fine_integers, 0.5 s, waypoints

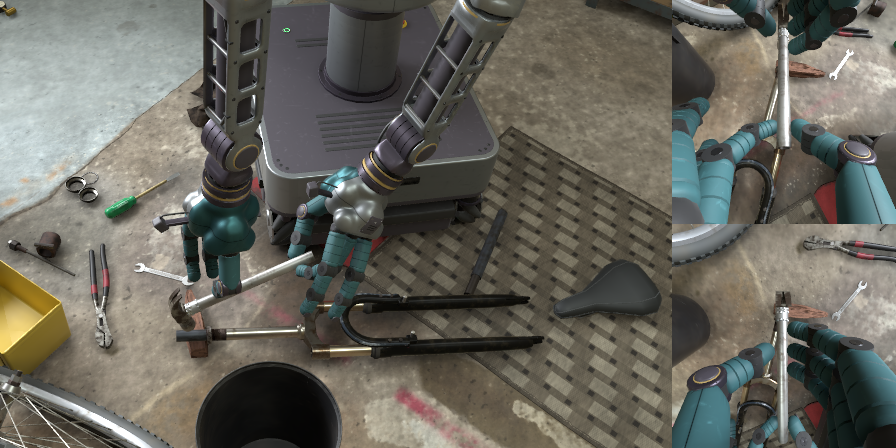R 518 -402 241, 1 -13 -99, -98 -18 1, 18, tips 0 -30 232, 37 17 234, 0 17 235, -37 17 234. L 489 -226 218, 10 -58 -81, -99 -16 0, 15, tips 0 23 231, 37 -124 232, 0 -20 233, -37 -125 232. Camera 1372 -420 1402, -62 18 -76, 20 98 7
51784,-40228,24094,23364,-19528,1430,1842,0,-2967,23172,3685,1717,23433,0,1705,23515,-3685,1720,23441,48889,-22615,21788,20309,-17214,6597,1527,0,2320,23073,3685,-12414,23186,0,-2037,23341,-3685,-12516,23157

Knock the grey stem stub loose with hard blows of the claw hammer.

51721,-40286,24120,23357,-19532,1410,3828,0,-3476,23159,3685,3001,23430,0,3151,23496,-3685,3083,23430,48885,-22562,21793,20303,-17228,6594,58,0,1702,22865,3685,-12214,23286,0,-1010,22932,-3685,-12216,23357
